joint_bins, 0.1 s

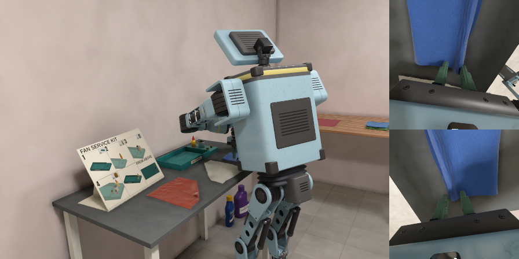R joints 71 47 -81 110 64 -84 -53, 402 -222 28, 1 -1 -100, 90 44 0, 28. L joints 80 8 -98 104 64 -86 34, 309 -33 29, 0 1 -100, -91 -42 0, 28. Torso joints 492. Base. Camera -1102 1034 635, 85 -47 -24, -50 -87 -4

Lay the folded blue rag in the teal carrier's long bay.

127 130 128 130 127 128 129 97 128 127 128 129 127 127 130 97 128 128 128 128
